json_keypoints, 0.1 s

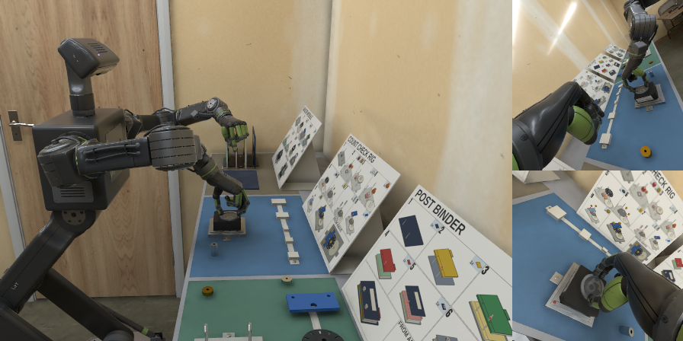R 435 -52 63, 0 0 -100, 100 0 0, 38, tips 14 20 123, 24 73 126, 6 73 124, -10 40 66, -21 39 59. L 455 186 194, 23 -46 -86, -37 78 -51, 0, tips 21 -44 80, 18 -45 124, 6 -43 75, -10 -40 66, -22 -39 60. Base. Camera 446 -1166 565, 6 95 -32, 100 -6 1
{"right": {"points": [434.3, -52.1, 183.4, 405.6, -52.0, 63.3, 463.9, -51.9, 63.5], "thumb": [13.7, 20.0, 123.5], "index": [23.6, 73.3, 125.6], "middle": [6.1, 73.4, 124.4], "ring": [-9.8, 39.9, 66.5], "little": [-20.7, 39.4, 59.3]}, "left": {"points": [427.6, 240.4, 296.9, 450.9, 193.4, 188.6, 458.3, 177.8, 198.7], "thumb": [21.3, -43.8, 80.3], "index": [18.0, -45.1, 123.5], "middle": [6.5, -43.2, 74.5], "ring": [-10.0, -40.0, 66.4], "little": [-22.1, -38.5, 59.9]}, "base": [0.0, 0.0, 0.000]}

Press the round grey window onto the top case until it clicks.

{"right": {"points": [432.3, -52.3, 166.4, 401.1, -53.0, 46.6, 462.2, -52.8, 46.2], "thumb": [15.4, 17.4, 125.1], "index": [23.6, 75.8, 125.6], "middle": [6.1, 76.6, 126.0], "ring": [-9.9, 40.0, 66.7], "little": [-21.2, 38.6, 59.8]}, "left": {"points": [428.2, 240.4, 296.8, 451.3, 193.5, 188.4, 458.7, 177.9, 198.5], "thumb": [21.4, -44.5, 80.5], "index": [17.7, -46.6, 123.7], "middle": [6.5, -44.1, 74.5], "ring": [-10.0, -40.0, 66.3], "little": [-21.7, -38.6, 60.1]}}
